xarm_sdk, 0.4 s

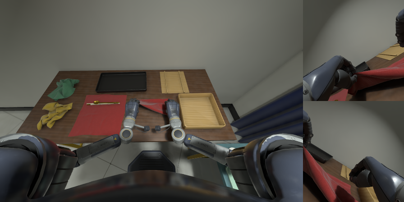R 454 -101 87, 72 10 -69, 69 0 72, 0, tips 15 43 124, 21 53 126, 4 51 125, -13 51 122, -27 53 109. L 454 93 86, 72 -10 -69, -70 0 -72, 0, tips 15 -43 122, 21 -56 124, 4 -55 124, -13 -60 121, -28 -54 109. Base. Head 0 57. Camera 102 0 674, 54 0 -84, 0 -100 0
right.set_servo_cartesian([454.4, -101.1, 87.0, 133.8, -3.9, 94.1])
right.set_gripper_position(0)
right.move_thumb(14.6, 43.3, 124.1)
right.move_index(20.8, 52.7, 125.7)
right.move_middle(4.4, 51.4, 125.3)
right.move_ring(-12.9, 50.8, 121.7)
right.move_little(-27.1, 52.6, 109.3)
left.set_servo_cartesian([453.6, 92.5, 86.4, -133.9, -4.0, -94.3])
left.set_gripper_position(0)
left.move_thumb(15.3, -42.6, 122.0)
left.move_index(21.4, -56.0, 124.2)
left.move_middle(4.2, -54.7, 123.9)
left.move_ring(-12.8, -60.3, 121.0)
left.move_little(-27.6, -54.1, 109.1)
base.move(0.0, 0.0, 0.0)
head.move(0.1, 57.2)

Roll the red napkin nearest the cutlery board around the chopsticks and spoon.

right.set_servo_cartesian([454.7, -101.9, 87.2, 136.7, -4.1, 93.9])
right.move_thumb(15.8, 45.1, 123.4)
right.move_index(20.4, 50.8, 124.8)
right.move_middle(4.4, 51.5, 124.6)
right.move_ring(-12.9, 52.8, 121.7)
right.move_little(-27.1, 54.6, 109.3)
left.set_servo_cartesian([445.4, 92.2, 75.2, -138.1, -4.3, -94.0])
left.move_thumb(15.5, -45.1, 121.1)
left.move_index(21.1, -53.2, 123.3)
left.move_middle(4.2, -54.3, 123.7)
left.move_ring(-12.4, -59.8, 121.6)
left.move_little(-27.5, -54.9, 109.1)
base.move(-0.2, -0.2, 0.0)
